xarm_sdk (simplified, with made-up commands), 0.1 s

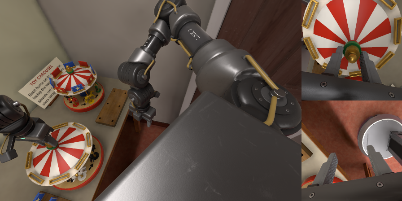R 349 -250 182, 0 0 -100, -98 -21 0, 57. L 498 92 263, 0 0 -100, 75 66 0, 33. Base. Camera 103 -53 760, 43 -43 -80, -71 -71 0
right.set_servo_cartesian([349.5, -249.6, 182.0, -179.9, -0.1, -77.6])
right.set_gripper_position(443)
left.set_servo_cartesian([498.0, 91.5, 263.4, -179.9, 0.1, 131.3])
left.set_gripper_position(255)
base.move(0.0, 0.0, 0.0)

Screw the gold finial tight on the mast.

right.set_servo_cartesian([349.5, -249.4, 182.0, -179.9, -0.1, -77.6])
left.set_servo_cartesian([498.0, 91.6, 263.2, -179.9, 0.0, 164.9])
base.move(0.1, 0.0, 0.0)
